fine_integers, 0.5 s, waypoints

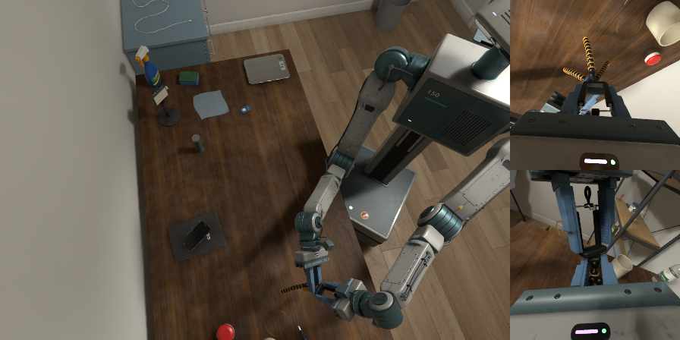R 799 -101 211, 74 58 -35, 67 -54 51, 19. L 799 -74 239, 10 -61 -79, 96 -14 23, 42. Camera 951 -228 1264, -35 -23 -91, -54 84 -1
79894,-10085,21062,-20631,-14712,-17592,1902,79868,-7359,23854,19720,15801,-4333,4241

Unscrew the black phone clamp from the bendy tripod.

79818,-10025,21002,-20573,-14814,-17576,39,79878,-7150,24254,8344,25736,-8340,3264
